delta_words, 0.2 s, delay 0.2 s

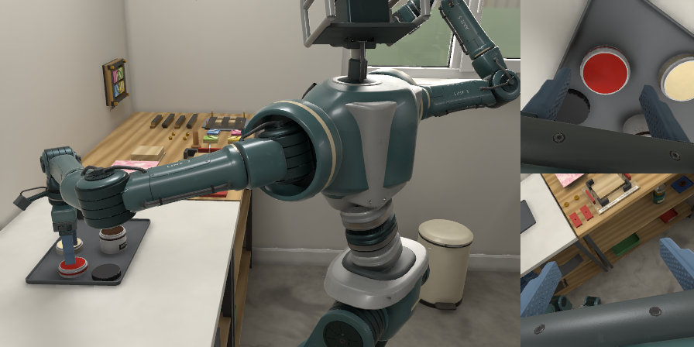R 332 163 1468, -70 67 27, 41 6 91, 110. L -421 575 1001, 0 100 -1, -27 1 96, 77. Base. Camera 633, 0 36 93, 100 -1 0

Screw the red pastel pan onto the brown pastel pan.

R right 0 L down 14 near 2 ccw 13 B500500500
